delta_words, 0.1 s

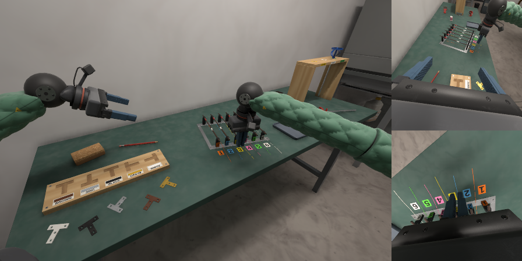R 183 422 575, 0 100 3, -98 0 -21, 6. L -226 249 531, 76 46 45, 47 8 -88, 110. Camera 1279, 0 53 85, 100 0 0

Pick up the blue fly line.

R down 7 away 6 tipnear 1 open 2 L right 0 tipaway 0
